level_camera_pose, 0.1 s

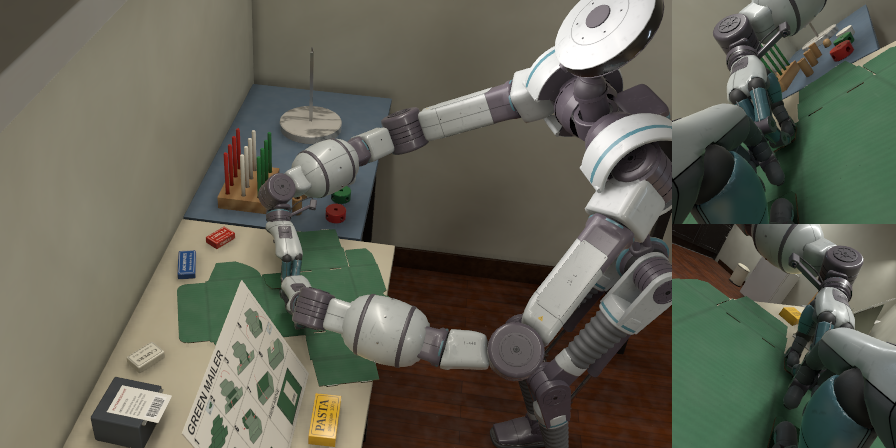R -72 1429 1633, 0 95 -31, 18 -30 -94, 7, tips 25 39 132, 26 78 135, 8 54 93. L -57 1429 1532, -15 95 28, 32 31 -90, 7, tips 24 -39 132, 26 -78 135, 8 -54 93. Base. Camera 2243, 2 60 80, 100 -3 0
R482857658500595469518470406007t500500500i500500500m500500500 L486857633485595528532531410007t500500500i500500500m500500500 B500500500

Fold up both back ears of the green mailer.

R482854659500596470518471406012t499495503i499501501 L486854632486595526532530410012t501503502i500498500m499500500
